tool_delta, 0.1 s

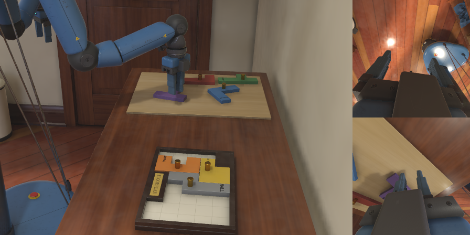R 8 605 1472, 0 100 -1, -68 0 -74, 28. L -589 581 2012, 0 100 0, 58 0 -81, 94. Base. Camera 1424, 1 44 90, 100 -2 0

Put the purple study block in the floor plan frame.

R457458500500499477500 L500500500 B500500500
